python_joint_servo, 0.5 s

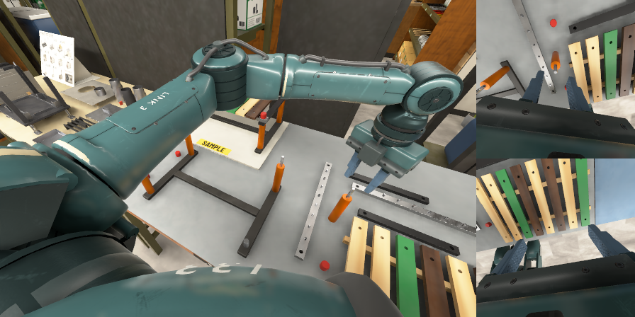R joints -9 99 26 121 -73 99 -145, 329 -378 260, 0 0 -100, 0 -100 0, 110. L joints 95 2 -92 74 96 -90 42, 470 -62 182, 0 0 -100, -50 -86 0, 41. Torso joints 385. Base. Head 30 45. Camera 100 40 515, 62 35 -70, 49 -87 0
right.servo_j([-0.160, 1.736, 0.452, 2.114, -1.279, 1.729, -2.524])
right.gripper.move(0.110)
left.servo_j([1.667, 0.030, -1.603, 1.293, 1.670, -1.566, 0.732])
left.gripper.move(0.041)
torso.move(0.385)
base.move(0.000, 0.000, 0.000)
head.move(0.516, 0.780)

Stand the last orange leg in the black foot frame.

left.servo_j([1.640, 0.033, -1.617, 1.300, 1.648, -1.545, 0.736])
